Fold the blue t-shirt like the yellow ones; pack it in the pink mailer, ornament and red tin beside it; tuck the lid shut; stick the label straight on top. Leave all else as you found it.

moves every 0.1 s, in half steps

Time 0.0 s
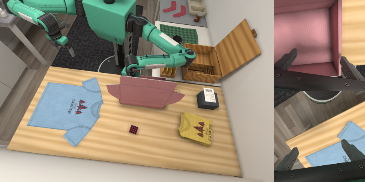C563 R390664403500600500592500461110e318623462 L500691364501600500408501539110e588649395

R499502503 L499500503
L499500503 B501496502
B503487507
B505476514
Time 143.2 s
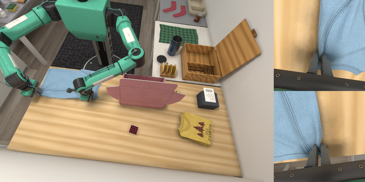C563 R337717349501600507489507401008e282658424 L428716344501600507511493599009e508644388

R501508513500500500500 L501508511
L502508508
hold
hold
R500502504 L502500504
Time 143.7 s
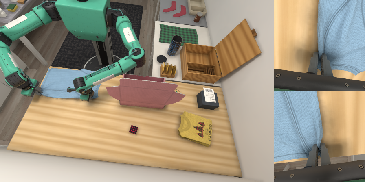C563 R337717350501600506489506401008e282658425 L428716345501600507511493599009e509644388

R500492504 L502492504
R500480504 L502480504
R503468505498500501495 L502468504498500501495
R504460509 L503460507
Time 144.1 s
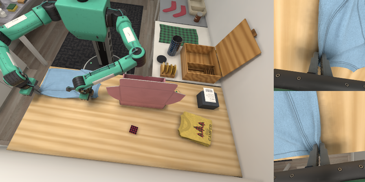C563 R337713350501600506489506401004e281657425 L428712345500600507511493599004e510642389

R503454512496500500500 L503456512496500500500
R501454517494500501500 L505456515494500501500e496482500
R504456522494500501500 L504456518494500501500
R506458523492500502500 L505456520491500500500
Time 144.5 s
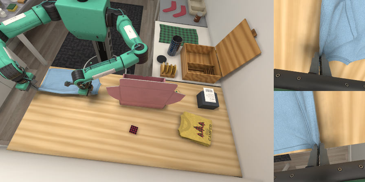C563 R338703354500600502489502401004e279653428 L429702348500600503511497599004e513636390

R505460526492500502500 L506458522491500500500
R504460529491500500500 L505460524492500502500
R506460528491500500500 L505462524492500502500
R506462528492500502500 L506462523492500502500
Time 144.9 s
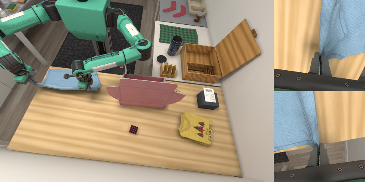C563 R339694359500600495489495401004e275650432 L430693352500600496511504599004e517632393

R506462528492500502500 L505460524491500500500
R504460529491500500500 L505460524491500500500e502484504
R505460531491500500500 L505462526492500502500e503482505
R506462532492500502500 L506462528492500502500
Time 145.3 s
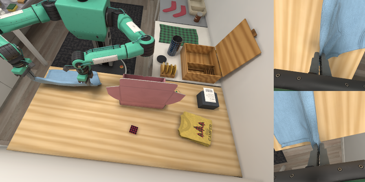C563 R340685365499599489489489401004e272646435 L431684357499599489511511599004e520626396

R506464532492500502500 L507464530492500502500
R506466532492500502500 L507466530492500502500
R507466534492500502500 L505466531492500502500
R507466534492500502500 L506466532491502500500
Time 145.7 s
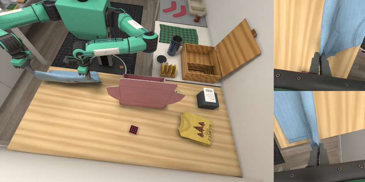C563 R341677371498598482489482402003e270643439 L432677363498598483510517598004e524622399

R508466536494500501500 L507466534491500500500
R506466537494500501500 L507468534494500501500
R506468537491500500500e500486504 L505468535494500501500
R508468536491500500500 L505466535492500502500
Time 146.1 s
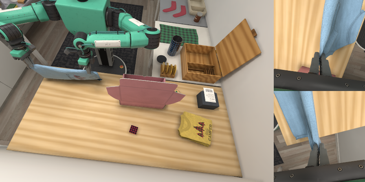C563 R342670379498597477489477403003e268640443 L434669370498597477511523597004e527618402

R506466537492500502500 L507466534492500502500
R505466535492500502500 L506466532492500502500e503486507
R507464534492500502500 L504466533492500502500e502484508
R506464532494500501500 L504464533494500501500
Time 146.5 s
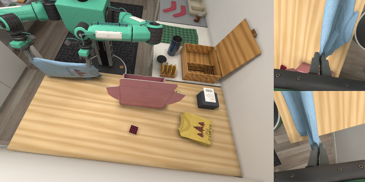C563 R343662386497596471490470405003e266636446 L435662377496596471510529595004e529613405

R506464532494500501500 L505462531493500499500
R507462530491500500500 L506460528491500500500
R504460529491500500500 L504460529492500502500
R504458529494500501500 L504460529494500501500
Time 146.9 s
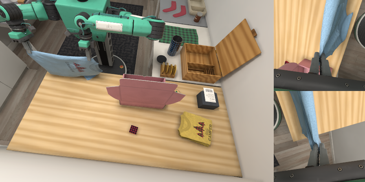C563 R344654392497594465490465407003e266633448 L436653383496594465510535593004e530609409

R505458526494500501500 L503458525494500501500
R505458524492500502500 L504458522494500501500
R505456524492500502500e505480497 L504456522492500502500e500484509
R505456524494500501500e506470504 L505456524492500502500
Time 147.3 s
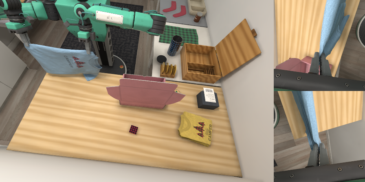C563 R345644397496592460490460409003e266628449 L437644387496592460510540591004e531604412

R505456524494500501500e505468506 L503456525494500501500
R504456522494500501500e506474504 L504456522494500501500
R505456520494500501500e508478498 L503456521494500501500
R504460518494500501500e507478501 L503460516494500501500
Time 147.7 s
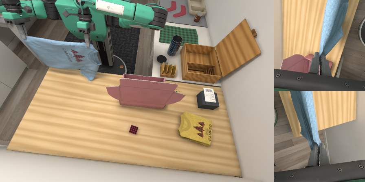C563 R346635401495590456490456411003e266620453 L437634392495590456510544589004e532599416

R503466516494500501500e505478506 L500466515494500501500
R504474514e505484502 L501476513
R502482510 L502482510
R502490504 L501490506498500501500
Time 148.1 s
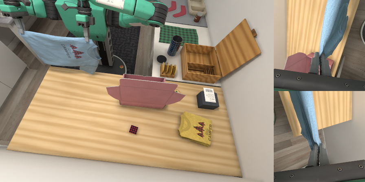C563 R346629404495588454490453412003e267616455 L438628394495588454510547588004e531596418

R501498502498500501500
R502500504
hold
hold
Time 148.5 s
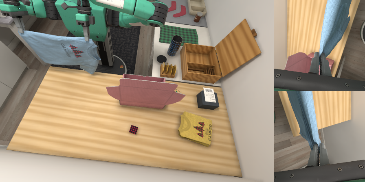C563 R346628404495588453490453412003e267615455 L438628394495588453510547588004e531596418

hold
hold
hold
hold
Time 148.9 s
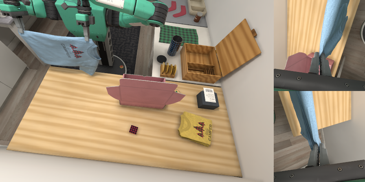C563 R346628404495588453490453412003e267615455 L438628394495588453510547588004e531596418

hold
hold
hold
hold
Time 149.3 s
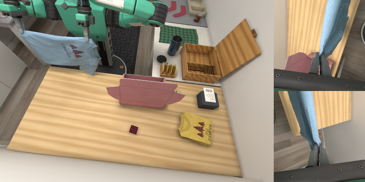C563 R346628404495588453491453412003e267615455 L438628394495588453510547588004e531596418

hold
hold
hold
hold
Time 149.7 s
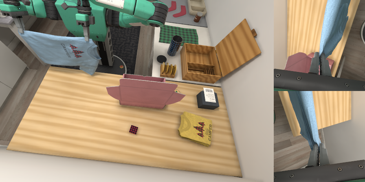C563 R346628404495588453490453412003e267615455 L438628394495588453510547588004e531596418

hold
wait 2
R502508504502500499500 L501508502502500499500
R502516504 L502516504
R503526501504500498500 L502526504504500500500
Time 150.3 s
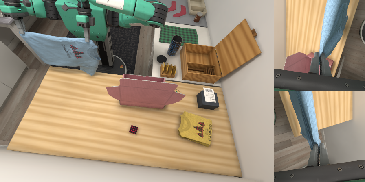C563 R346631404495589454490454412003e267616455 L438630394495589454510546588004e531596418

R502532499506500499500 L501534502507500501500
R502538495508500498500 L500540496507500501500
R500542487508500498500 L499544489508500498500
R499542478508500498500 L498542481508500498500
